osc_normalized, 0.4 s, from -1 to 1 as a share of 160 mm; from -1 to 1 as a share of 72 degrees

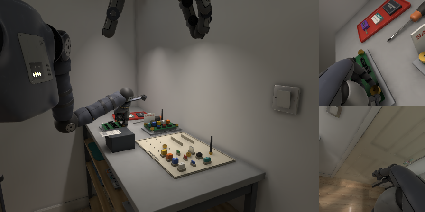R 402 -270 453, 0 0 -100, 100 0 0, 96, tips 15 -12 123, 21 106 124, 4 106 125, -13 107 122, -28 104 102. L 269 614 43, 0 0 -100, 35 -93 0, 7, tips 15 -31 124, 16 -61 124, 7 -44 69, -10 -40 61, -21 -40 55. Base. Camera 390 -574 414, 6 97 -21, 100 -6 0

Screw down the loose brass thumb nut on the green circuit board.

[0.000, 0.000, 0.000, 0.000, 0.000, 0.000, -1.00, 0.000, 0.000, 0.000, 0.000, 0.000, 0.000, 0.000, 0.000, 0.000, 0.000, 0.000, 0.000, 0.000, 0.000, 0.000, 0.009, -0.001, -0.003, -0.002, 0.005, -0.660, 1.00, 0.000, 0.000, 0.000, 0.000, 0.000, 0.000, 0.001, -0.001, -0.025, 0.001, -0.003, -0.019, -0.004, -0.006, -0.015, 0.000, 0.000, 0.000]
